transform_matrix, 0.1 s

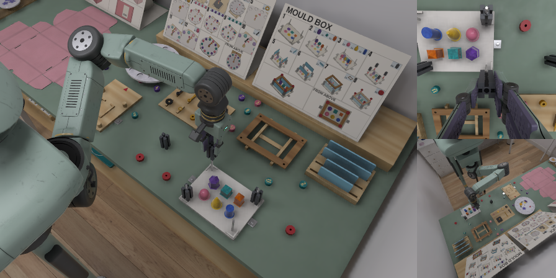R 575 -172 149, 0 0 -100, 2 100 0, 23. Base. Camera 113 -516 987, 46 36 -81, 61 -79 0
matrix: -1.000 0.021 -0.003 0.575 0.021 1.000 0.002 -0.172 0.003 0.002 -1.000 0.149; gripper: 0.023
base: 0.000 0.000 0.000

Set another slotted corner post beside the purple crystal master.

matrix: -1.000 0.021 -0.002 0.575 0.021 1.000 0.002 -0.172 0.002 0.002 -1.000 0.143; gripper: 0.000
